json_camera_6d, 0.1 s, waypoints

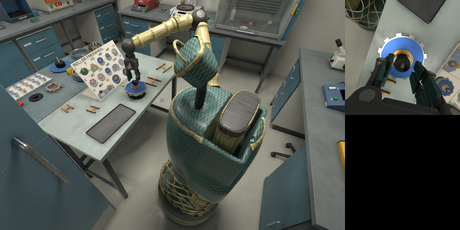R -275 -263 1172, -3 68 74, -96 -22 16, 49. Base. Camera 837, 2 -68 -74
{"arm": {"position": [-0.275, -0.263, 1.172], "rotation": [-0.271, 0.704, -0.656, -0.962, -0.216, 0.165], "gripper": 0.049}, "base": [0.000, 0.000, 0.000]}

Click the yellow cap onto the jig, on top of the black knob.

{"arm": {"position": [-0.286, -0.283, 1.163], "rotation": [-0.171, 0.700, -0.694, -0.985, -0.143, 0.098], "gripper": 0.032}, "base": [0.000, 0.000, 0.000]}
